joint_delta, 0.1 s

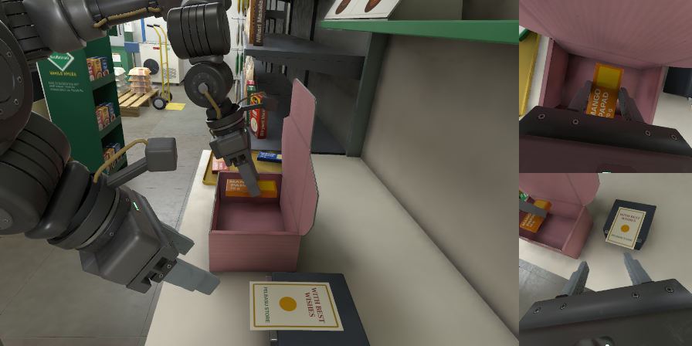R joints 115 25 -126 130 -33 -34 -37, 514 -78 146, 53 43 -73, 63 -78 0, 63. L joints 110 23 -114 114 -71 -14 8, 557 186 119, 40 6 -91, 14 -99 0, 49. Torso joints 733. Base. Camera 603 -347 405, -6 89 -44, 99 10 6

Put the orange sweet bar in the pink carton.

R500499500499500501501500 L467498490483513470489498 B500500500
